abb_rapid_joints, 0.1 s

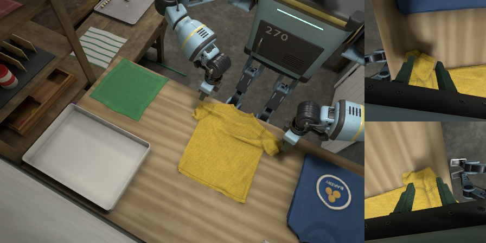R joints 108 39 -112 119 79 -79 -13, 386 -188 110, 1 -13 -99, -100 -8 0, 44. L joints 102 45 -105 120 75 -83 -24, 392 217 110, 2 14 -99, 98 -18 0, 44. Torso joints 480. Base. Camera 959 36 991, -40 -23 -89, -56 82 4
T_ROB_R: MoveAbsJ [108.3,39.2,-111.9,119.1,79.2,-78.7,-12.8], vmax, fine, tool0;
T_ROB_R: g_MoveTo 44.3;
T_ROB_L: MoveAbsJ [102.4,45.4,-105.2,119.6,75.3,-83.4,-23.9], vmax, fine, tool0;
T_ROB_L: g_MoveTo 43.5;
Set_torso [479.8];
Set_base [0.0,0.0,0.0];

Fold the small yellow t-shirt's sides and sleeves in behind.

T_ROB_R: MoveAbsJ [108.3,39.2,-111.9,119.0,79.3,-78.7,-12.9], vmax, fine, tool0;
Set_base [2.4,29.5,-4.1];
